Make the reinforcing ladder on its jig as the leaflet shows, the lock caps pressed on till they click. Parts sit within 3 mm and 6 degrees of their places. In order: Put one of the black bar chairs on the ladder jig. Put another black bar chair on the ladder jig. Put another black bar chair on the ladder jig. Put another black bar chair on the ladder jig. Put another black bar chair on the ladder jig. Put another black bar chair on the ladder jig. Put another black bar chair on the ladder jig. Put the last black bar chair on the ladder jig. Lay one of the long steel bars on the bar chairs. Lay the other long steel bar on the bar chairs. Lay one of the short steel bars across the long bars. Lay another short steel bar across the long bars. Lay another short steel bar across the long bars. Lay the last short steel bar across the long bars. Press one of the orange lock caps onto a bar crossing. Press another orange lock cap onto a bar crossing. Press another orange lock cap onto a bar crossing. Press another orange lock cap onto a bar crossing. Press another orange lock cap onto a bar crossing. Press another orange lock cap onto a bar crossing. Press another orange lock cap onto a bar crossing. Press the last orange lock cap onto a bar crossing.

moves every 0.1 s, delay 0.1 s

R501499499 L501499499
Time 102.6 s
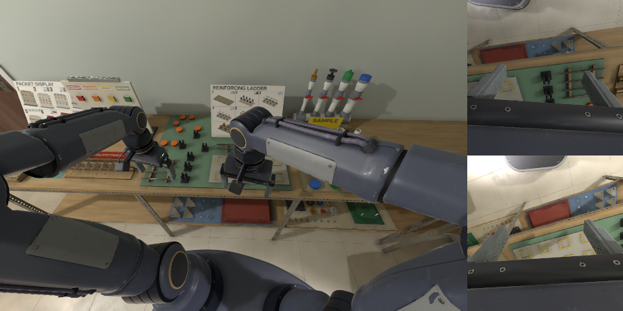C549 R511612316500600500403500524110e563532262 L436624338500600500403500524110e432534266 E515549

B501501502
B503505509
R500500499 B507510519
B511515529
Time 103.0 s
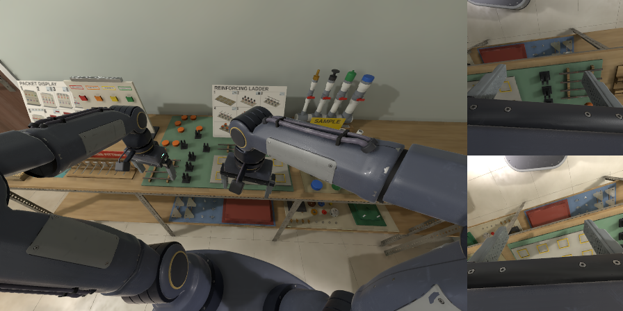C548 R511612317500600500403500524110e563532263 L436624338500600500403500524110e432534267 E515549

B514520537
B517525545
B520529554
B522533561
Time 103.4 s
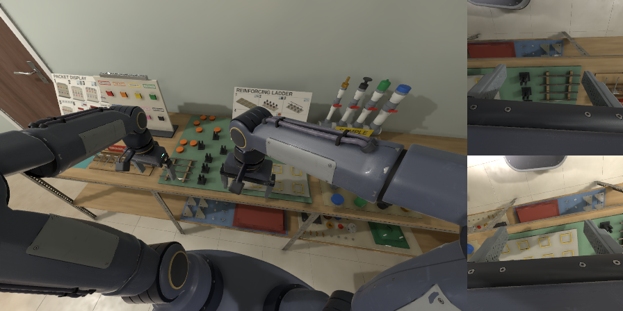C549 R511612316500600500403500524110e563532262 L436624338500600500403500524110e432534267 E515549

B524538569
B526540574
B528543580
L499500499 B529544581
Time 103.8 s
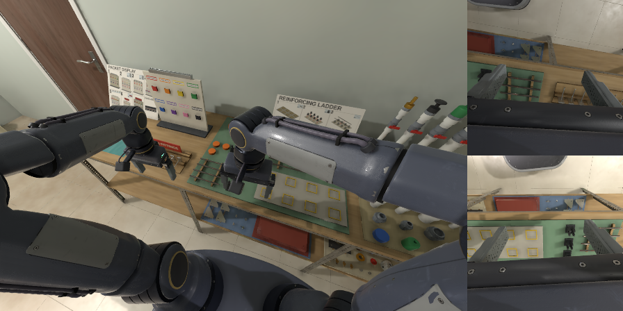C549 R511612316500600500403500524110e563532262 L436624338500600500403500524110e432534266 E515549

B529546583
B530548587
B529547586
B530547585
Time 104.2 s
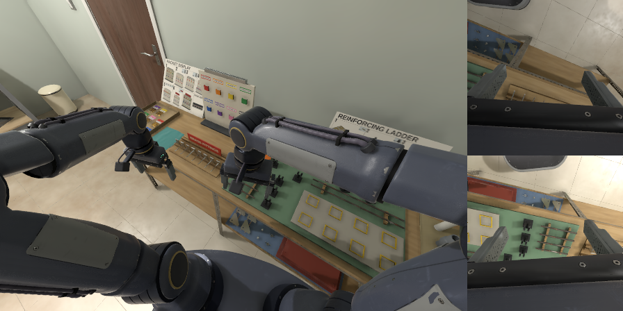C549 R511612316500600500403500524110e563532262 L436624338500600500403500524110e432534266 E515549

B530546584
B528544580
B527542577
B525539571
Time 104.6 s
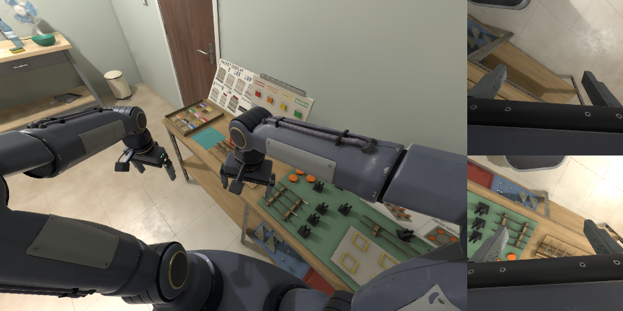C549 R511612316500600500403500524110e563532262 L436624338500600500403500524110e432534266 E515549

B523535564
B520531557
B517526548
B515522541
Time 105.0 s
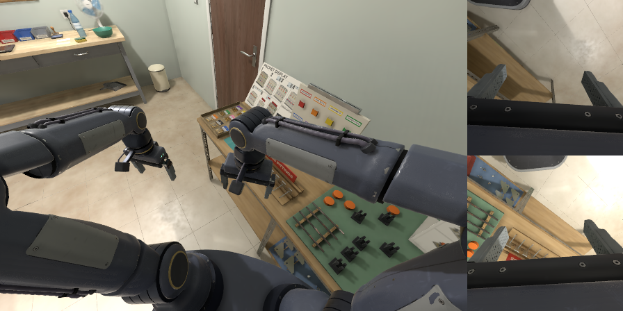C549 R511612316500600500403500524110e564532261 L437624338500600500403500524110e433534266 E515549

B512517532
B509512523
B505507513
hold
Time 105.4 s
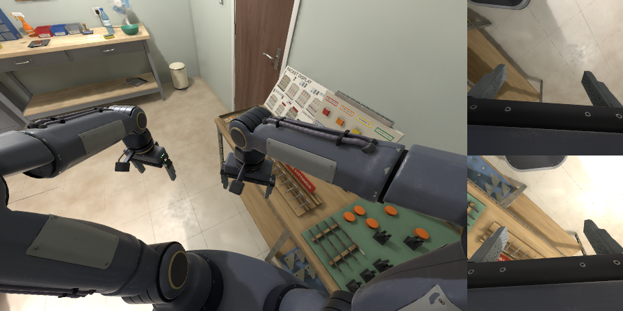C549 R511612316500600500403500524110e564532261 L437624338500600500403500524110e433534266 E515549

hold
hold
hold
hold
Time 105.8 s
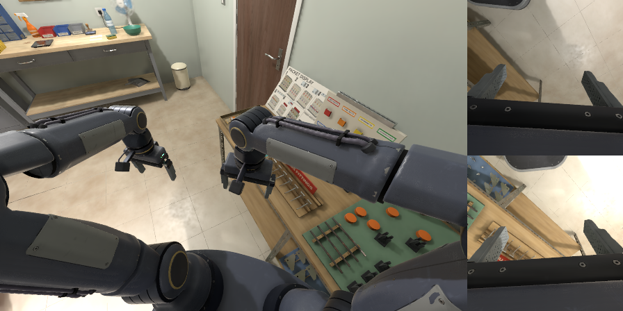C549 R511612316500600500403500524110e563532262 L436624338500600500403500524110e432534266 E515549

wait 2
E495500
E477502
E449504
E416506
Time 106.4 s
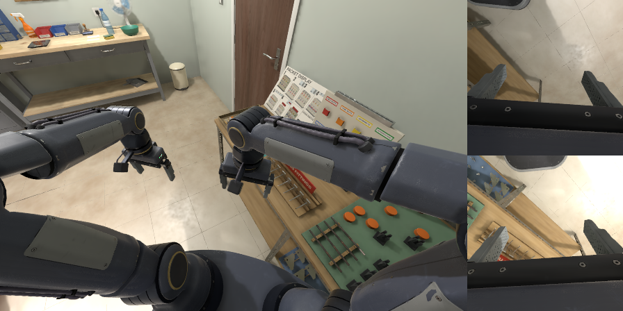C549 R507612317500600500402500520110e562532265 L432624335500600500402500520110e431534263 E512549

E385508
E361509
E345510
E338511
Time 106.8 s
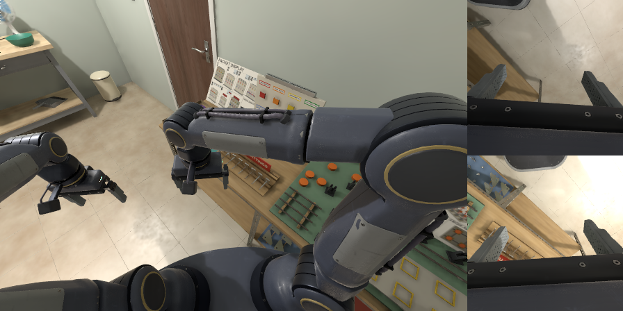C551 R469611310500600500404500474110e541531288 L393624292500600500404500474110e425534228 E485551

E343511
E356510
E380508
E412506
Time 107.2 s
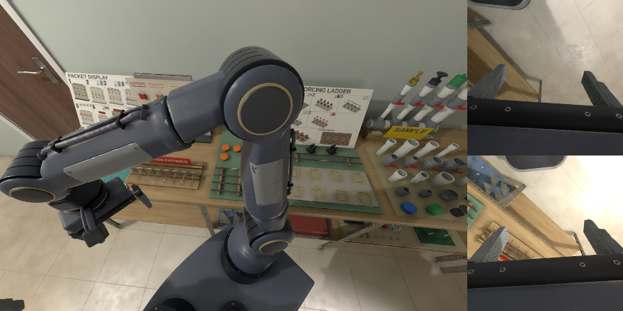C553 R430611274500600500439500421110e500531300 L380623214500600500439500421110e444533182 E448553

E446504
hold
hold
hold
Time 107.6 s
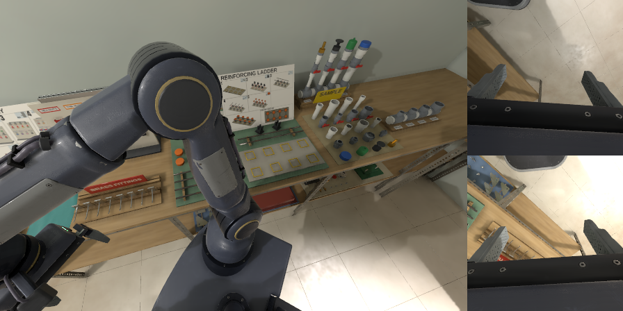C554 R422610255500600500460500408110e484530298 L388623186500600500460500408110e458533170 E435554

hold
hold
hold
R509506513500502500460
R517513526500505500460
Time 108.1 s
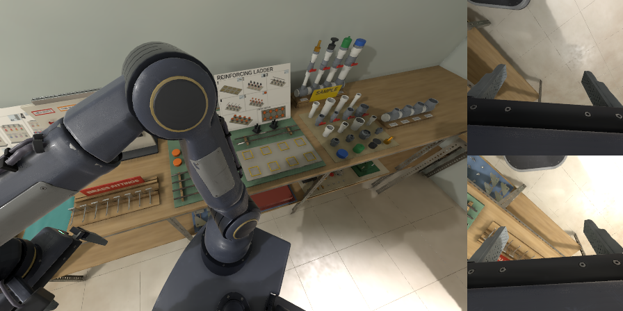C554 R423611257500600500460500409110e485530299 L388623185500600500460500408110e459533169 E434554

R525519538500508500460
R528522542500510500500
R529523543500511500460
R528523543500511500464
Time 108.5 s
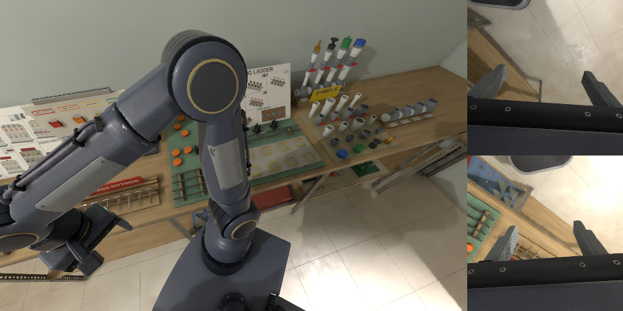C554 R433620273500600500448500415066e496530307 L388623185500600500460500408110e458533169 E434554

R529523544500511500500
R529523545501511500500
R528522544501511500500
R528523544500511500500
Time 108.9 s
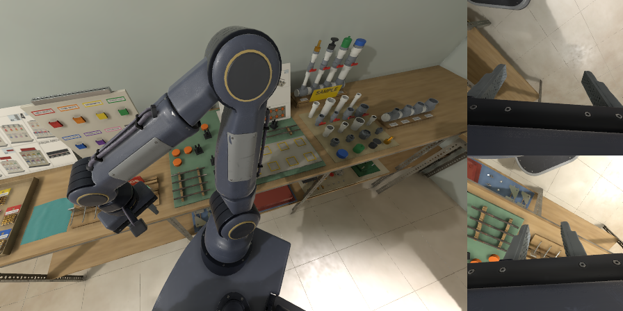C554 R444630291500600500435500424044e507532313 L388623185500600500460500408110e458533169 E434554

R529524544500511500500
R529524544501511500500
R529523544501511500500
R528522544501511500500
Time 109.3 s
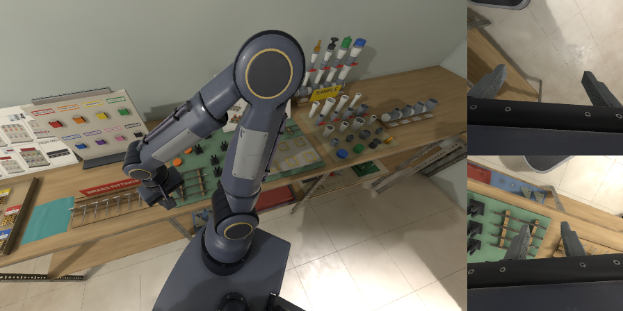C554 R455640310500600499424500435044e517533316 L388623185500600500460500408110e458533169 E434554

R528522543501511500500
R528523544501511500500
R528524545500511500500
R527523544501511500500
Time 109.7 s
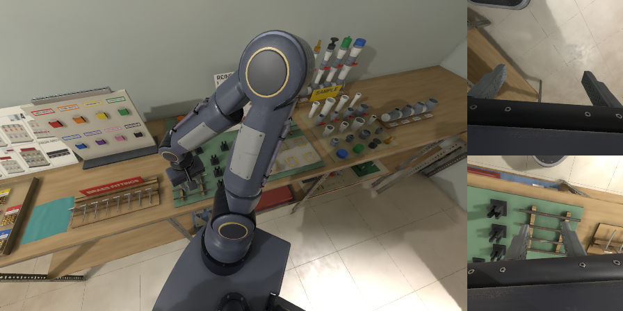C554 R466650328499600499414499448044e517533315 L388623185500600500460500408110e458533169 E434554

R527523543501511500500
R527524544501511499500
R527525545501511499500
R527526544501510500500
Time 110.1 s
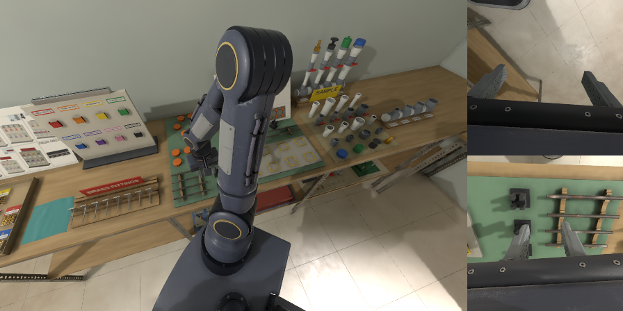C554 R477660346500600499407500462044e505533319 L388623185500600500460500408110e458533169 E434554

R523524537501509500500
R517519527501507500500
R510511516
hold
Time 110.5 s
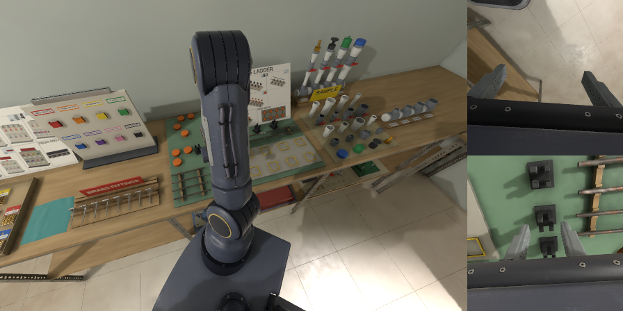C554 R484668357500600500404500472044e496538328 L388623185500600500460500408110e458533169 E434554

hold
hold
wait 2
R500499499
hold
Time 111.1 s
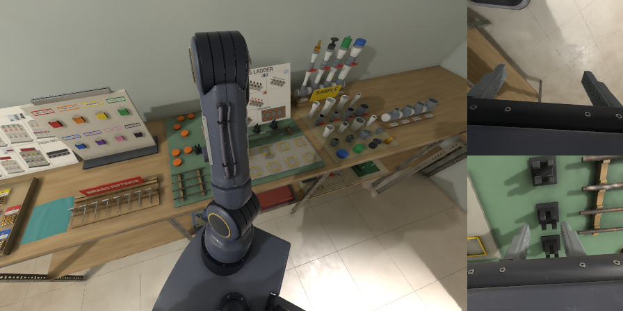C554 R484668358500600500404500472044e496538328 L388623185500600500460500408110e458533169 E434554

hold
hold
R499507498500499500500
R497514496
R497519497500499500500
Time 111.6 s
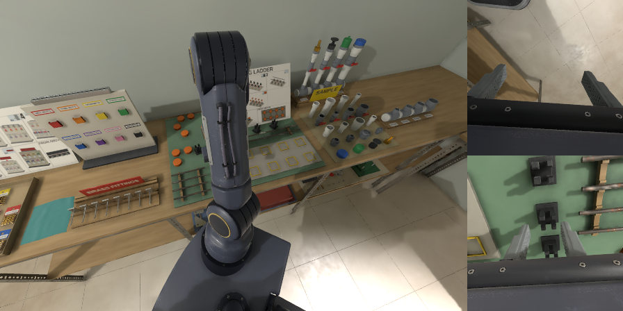C554 R484670357500600500404500471044e494539330 L388623185500600500460500408110e458533169 E434554

R499521499500499500500
R501517500
R501512499
hold
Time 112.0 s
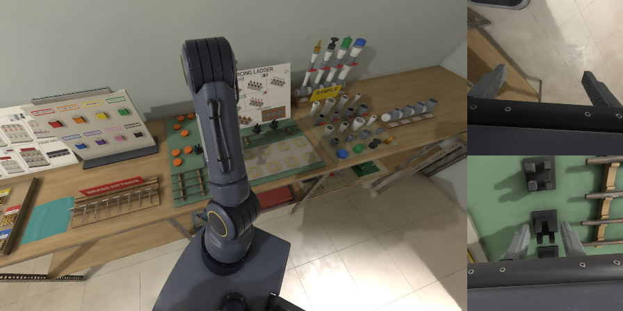C554 R483678356500600500405500470044e490544337 L388623185500600500460500408110e458533169 E434554

R500502499
hold
R501500500500500500460
R501499500500500500460
R501499500500500500460
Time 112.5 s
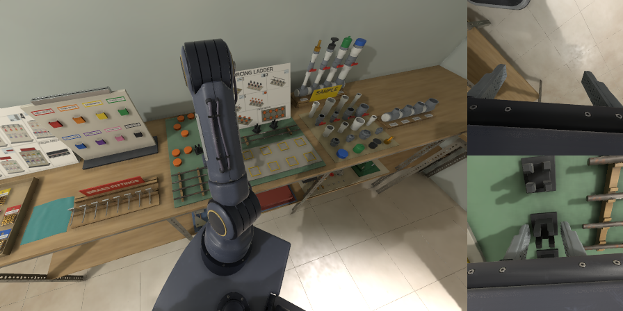C554 R483679357500600500405500470044e489544337 L388623185500600500460500408110e458533169 E434554

hold
R501499499500500500463
hold
hold
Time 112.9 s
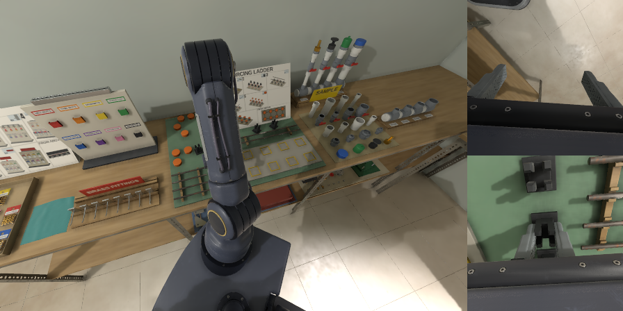C554 R483679356500600500405500470024e489544337 L388623185500600500460500408110e458533169 E434554

R500500500
R502492501
R504477502
R513466505
R526465510501500499500
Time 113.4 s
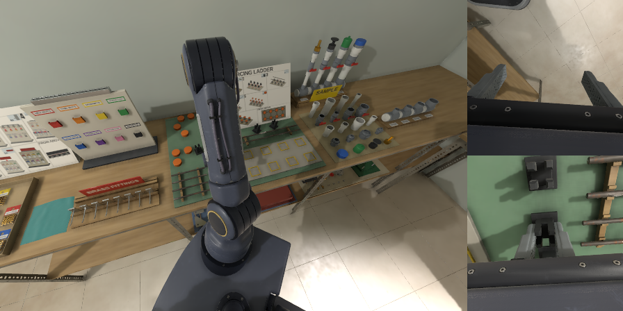C554 R484673357500600500405500470024e495539330 L388623185500600500460500408110e458533169 E434554

R539473516
R546485519501500499500
R550495521502500499500
R552499522
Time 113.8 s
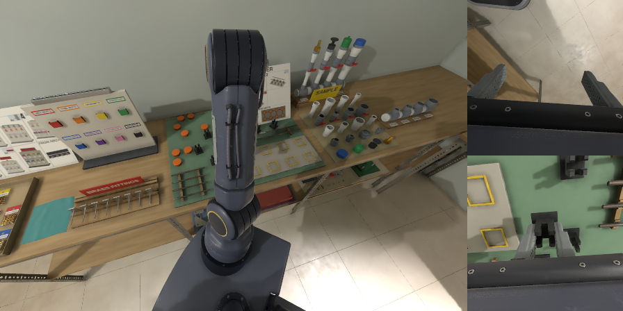C554 R500663364501600501405501470024e505536326 L388623185500600500460500408110e458533169 E434554

R552500522502500499500
R553500523502500498500
R551500522502500498500
R552500522502500499500
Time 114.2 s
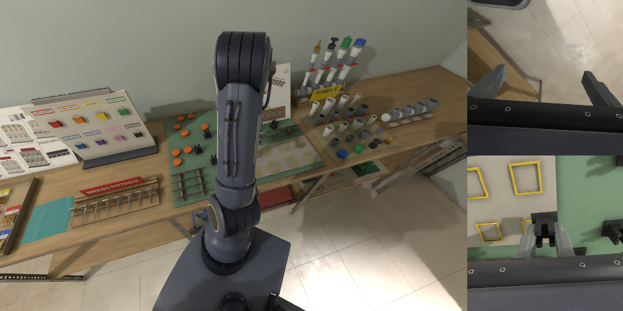C554 R521663374502600504405503470024e507540332 L388623185500600500460500408110e458533169 E434554

R552500522502500499500
R551499522502500499500
R550499522502500499500
R551499522502500499500
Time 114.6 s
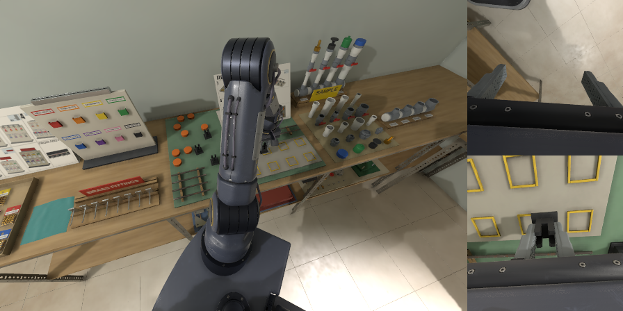C554 R542663383503600506405505470024e512546340 L388623185500600500460500408110e458533169 E434554

R550500521502500499500
R551500521502500499500
R552500522502500499500
R551501522502500498500
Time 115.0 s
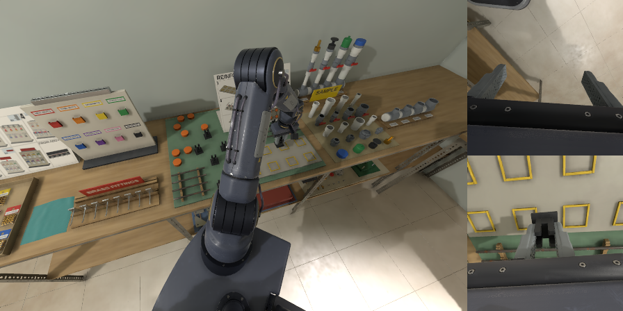C554 R563664393504600508405506470024e519555349 L388623185500600500460500408110e458533169 E434554

R550505521502500498500
R550509521503500499500
R544511518
R535511515502500499500
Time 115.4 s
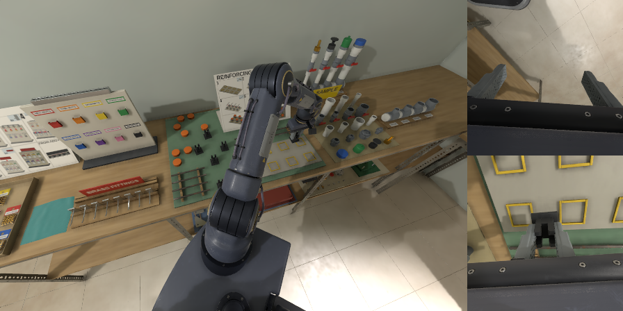C554 R583666402505599511405508470024e530568355 L388622185500600500460500408110e458533169 E434554

R523509510
R511504504
hold
hold
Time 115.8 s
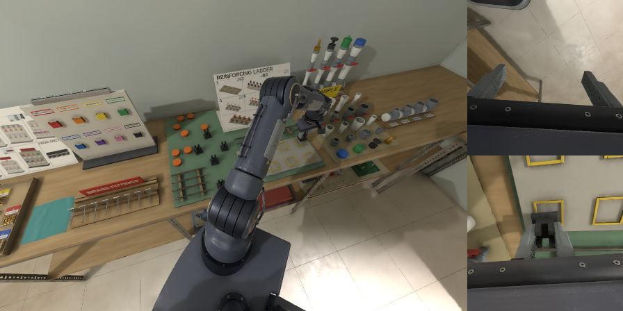C554 R591670406506599512405509470024e534573357 L388622185500600500460500408110e458533169 E434554

hold
hold
R498504497
R496508496
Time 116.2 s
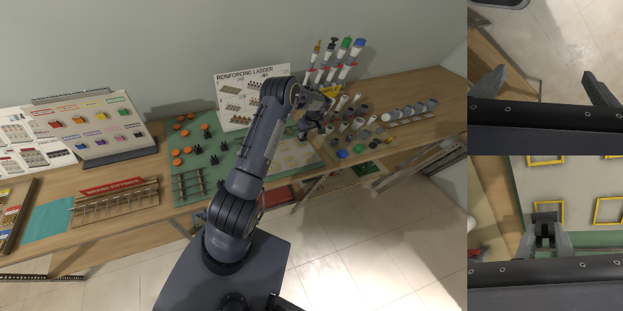C554 R591670406506599512405510470024e534573357 L388622185500600500460500408110e458533169 E434554

R497511497
R499509499
R500508499
R500505499
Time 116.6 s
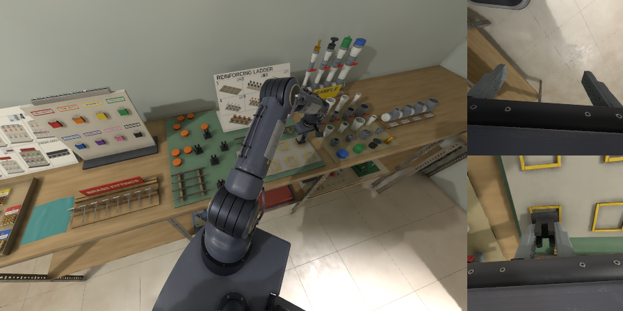C554 R590674405506599512405510470024e534575358 L388622185500600500460500408110e458533169 E434554

R499503498499500500500
R499501497497500502500
R500502499493500504500
R501504500490500506500
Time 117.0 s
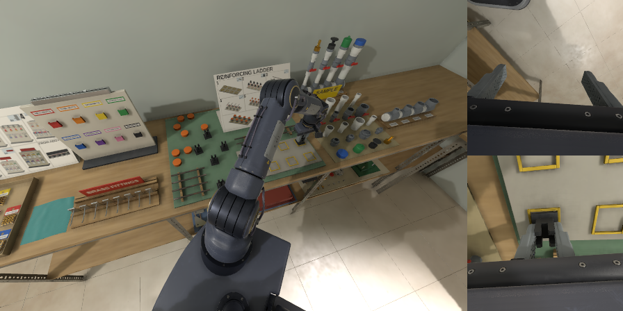C554 R590676405504600507405506470024e535578359 L388622185500600500460500408110e458533169 E434554

R500504501492500504500
R500501500
hold
hold
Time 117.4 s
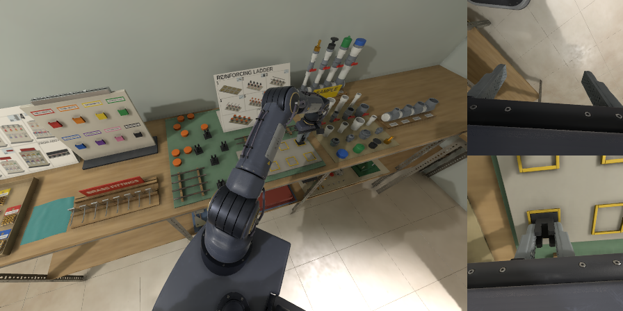C554 R591677405500600500405500470024e537583360 L388622185500600500460500408110e458533169 E434554

R500500499500500500520
hold
hold
hold
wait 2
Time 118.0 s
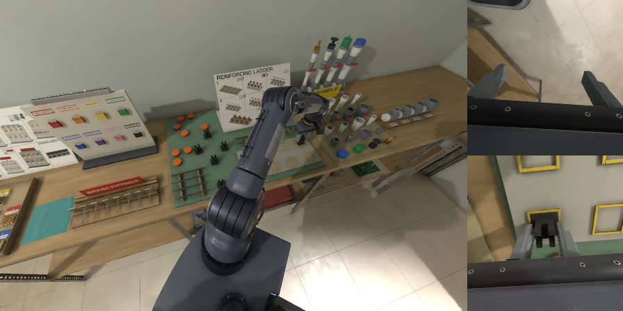C554 R590677405500600500405500470045e537583360 L388622185500600500460500408110e458533169 E434554

R500496499
R499482499
R494468498e489481497
R477467494
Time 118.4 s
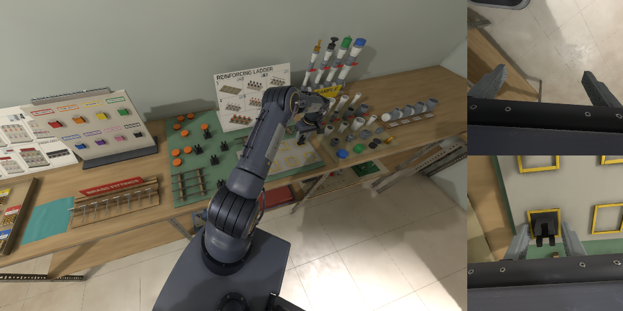C554 R590673405500600500405500470044e535579359 L388622185500600500460500408110e458532169 E434554

R458479488
R446490485
R444496484
R442498484
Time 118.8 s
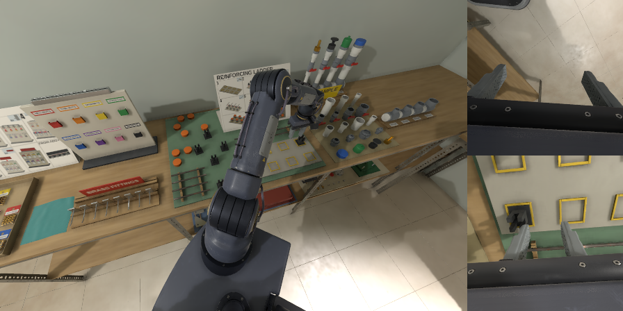C554 R573665400500600500405500470044e522563355 L388622185500600500460500408110e458533169 E434554

R442499484
R441499484
R443499484
R443499484
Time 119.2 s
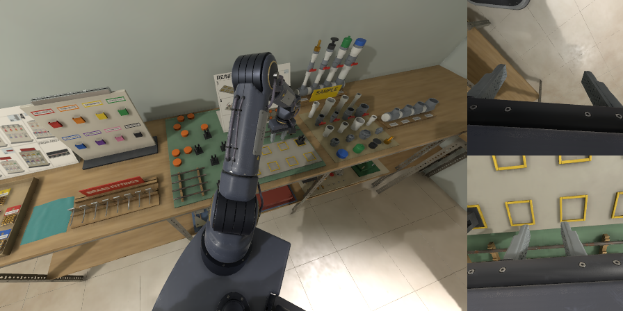C554 R550665394500600500405501470044e511553348 L388623185500600500460500408110e458533169 E434554

R442499484
R443499484
R441499484
R442500484
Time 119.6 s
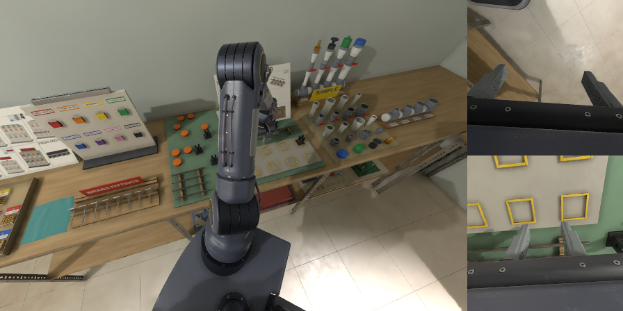C554 R526665387500600500405500470044e503545340 L388623185500600500460500408110e458533169 E434554

R444500484
R444499484
R444499484
R442501484
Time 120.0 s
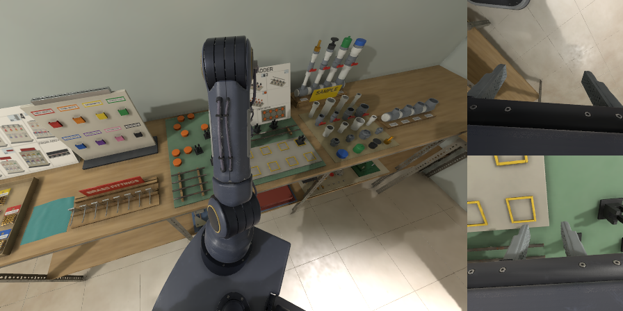C554 R502665380500600500405501470044e497542335 L388623185500600500460500408110e458533169 E434554

R444504485
R454507487
R465508489
R480505494
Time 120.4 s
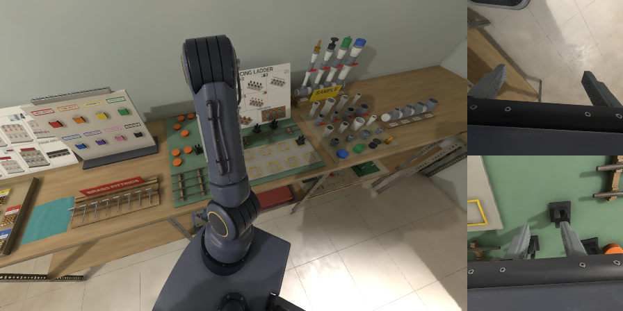C554 R481667374501600500405501470044e488542334 L388623185500600500460500408110e458533169 E434554

hold
R500499500
hold
hold
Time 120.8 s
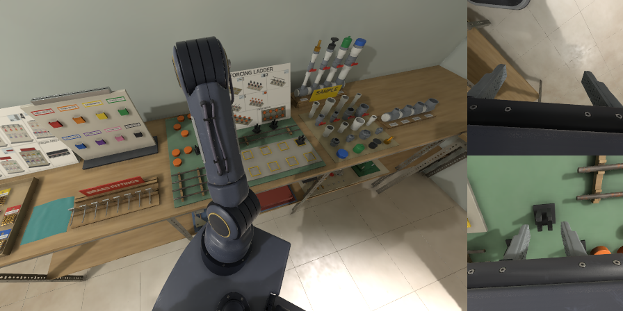C554 R478668373500600500405500470044e487542334 L388623185500600500460500408110e458533169 E434554

hold
R501507499
R501515499
R501521499
R501520500
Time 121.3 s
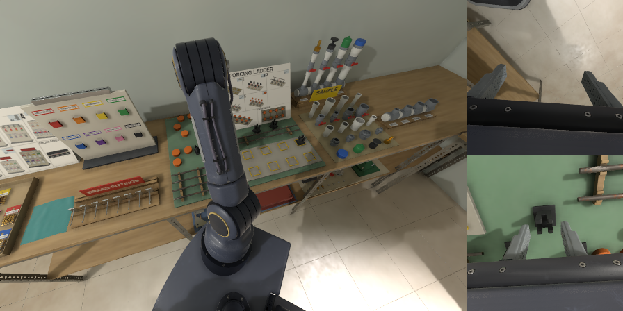C554 R478672373500600500405500470044e485545337 L388623185500600500460500408110e458533169 E434554

R501517500
R501511499
R501505499
hold
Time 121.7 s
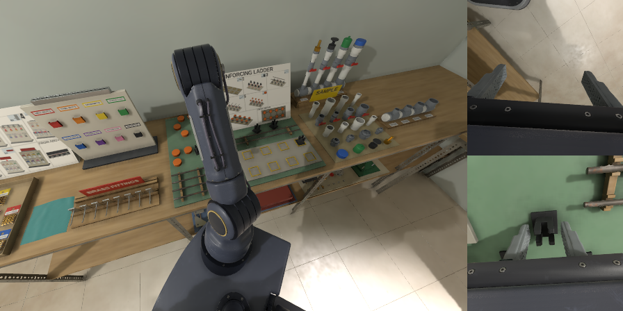C554 R478679373500600500405500470044e483549341 L388623185500600500460500408110e458533169 E434554

hold
R500499500500500500460
R500499500500500500460
R501500499500500500460
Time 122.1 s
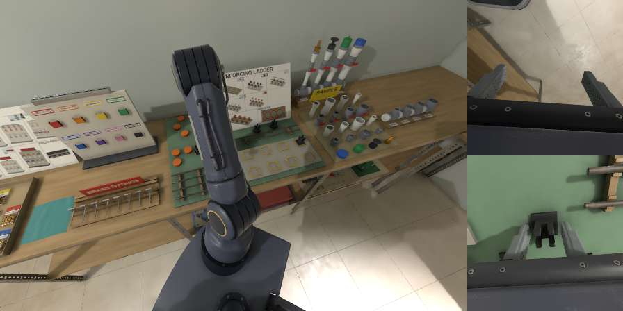C554 R478679373500600500405500470044e483549341 L388623185500600500460500408110e458533169 E434554

hold
R501499499500500500460
R500499500500500501472
R501496500
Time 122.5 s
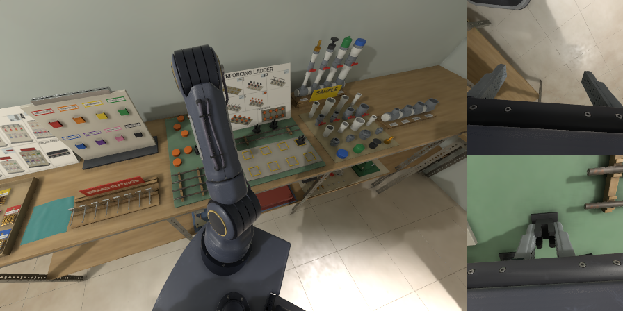C554 R478679373500600500405500470025e483549341 L388623185500600500460500408110e458533169 E434554

R503484500
R508469500
R520462500501500499500e519477474
R535465501e526479475
